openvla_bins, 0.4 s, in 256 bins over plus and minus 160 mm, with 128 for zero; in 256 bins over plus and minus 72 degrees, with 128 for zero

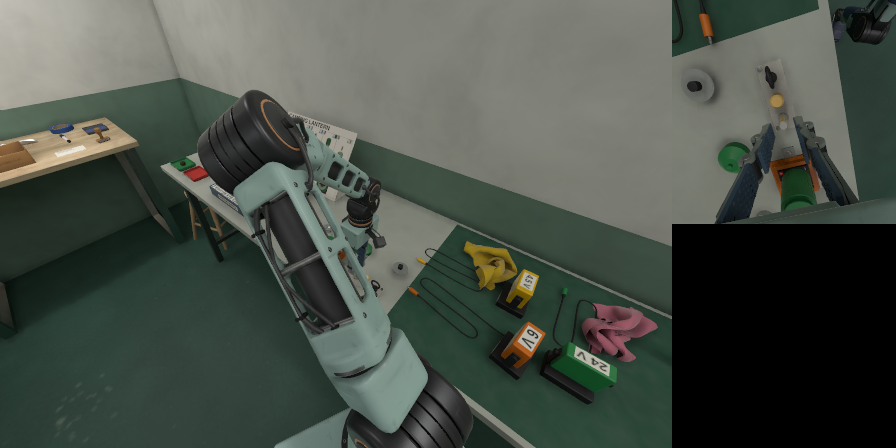R 64 124 797, 1 74 67, -66 50 -55, 32. Base. Camera 691, 0 -75 -66

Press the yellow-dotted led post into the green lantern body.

128 143 141 128 128 128 60 128 128 128
